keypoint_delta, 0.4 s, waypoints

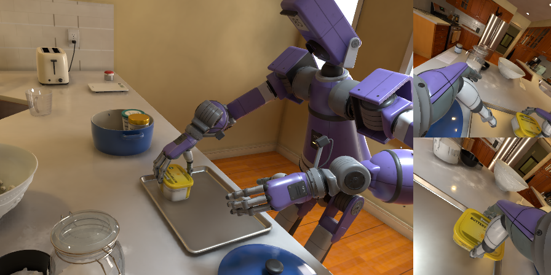R -41 523 902, 0 100 0, -88 0 -48, 83, tips 15 -2 124, 21 98 125, 4 95 126, -13 97 122. L 137 395 651, -65 50 58, 66 0 75, 96, tips 15 12 123, 21 -106 124, 4 -106 125, -13 -107 122. Camera 588, 4 39 92, 99 -11 0

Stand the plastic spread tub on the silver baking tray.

R500506501486500493514499505t500527501i500486502m500494500r500494501 L500499500
